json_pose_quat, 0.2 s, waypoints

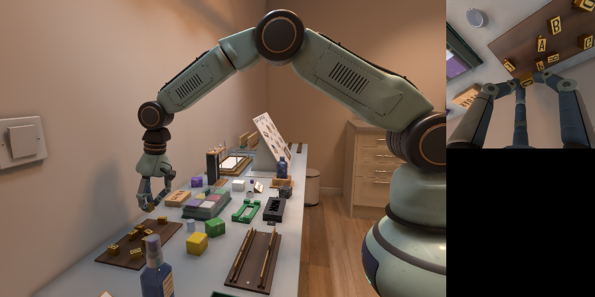R 626 89 81, 17 0 -98, 82 55 14, 16, tips 0 -8 147, 27 15 147, -7 4 147. Base. Camera 179 640 369, 37 -91 -20, -93 -36 -4
{"arm": {"position": [0.626, 0.089, 0.081], "rotation": [0.077, 0.471, 0.878, 0.041], "gripper": 0.016, "thumb": [0.000, -0.008, 0.147], "index": [0.027, 0.015, 0.147], "middle": [-0.007, 0.004, 0.147]}, "base": [0.000, 0.000, 0.000]}

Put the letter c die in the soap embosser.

{"arm": {"position": [0.569, 0.084, 0.096], "rotation": [0.110, 0.379, 0.917, 0.063], "gripper": 0.001, "thumb": [0.000, -0.003, 0.144], "index": [0.016, 0.009, 0.142], "middle": [-0.001, 0.003, 0.143]}}
